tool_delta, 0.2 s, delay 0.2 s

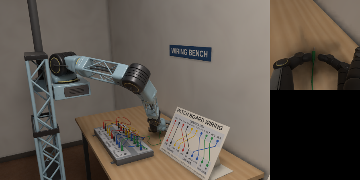R 151 742 1690, 20 68 71, 98 -13 -15, 16, tips 0 -21 158, 30 125 157, 0 18 160, -30 125 157. Base. Camera 765, -1 24 97, 100 5 0

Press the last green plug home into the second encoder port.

R493498508500500500501t500499500i500500500m500499500r500500500 B500500500
